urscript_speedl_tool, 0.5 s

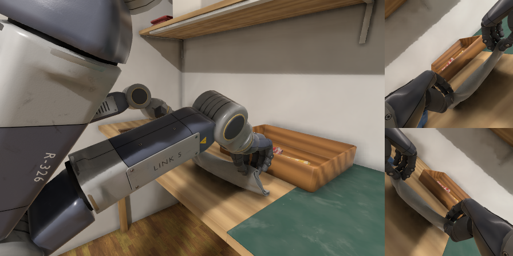R 132 230 456, 18 95 24, 58 -30 76, 1, tips 16 41 122, 21 57 124, 4 58 125, -13 54 122, -27 57 109. L 10 231 608, 27 95 12, -87 30 -40, 0, tips 16 -42 122, 21 -57 125, 4 -56 124, -13 -53 121, -28 -55 109. Base. Camera 1070, 0 27 96, 100 -1 0

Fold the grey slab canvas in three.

speedl(in_tool([-0.019, 0.064, -0.070, -0.33, -0.01, 0.04]), a=5) # right
rq_move(255) # right
set_thumb([0.000, 0.000, 0.000]) # right
set_index([0.000, 0.000, 0.000]) # right
set_middle([0.000, 0.000, 0.000]) # right
set_ring([0.000, 0.000, 0.000]) # right
set_little([0.000, 0.000, 0.000]) # right
speedl(in_tool([-0.004, -0.074, -0.068, 0.33, 0.01, 0.04]), a=5) # left
rq_move(255) # left
set_thumb([0.000, 0.000, 0.000]) # left
set_index([0.000, 0.000, 0.000]) # left
set_middle([0.000, 0.000, 0.000]) # left
set_ring([0.000, 0.000, 0.000]) # left
set_little([0.000, 0.000, 0.000]) # left
set_base([0.000, 0.000, 0.000])
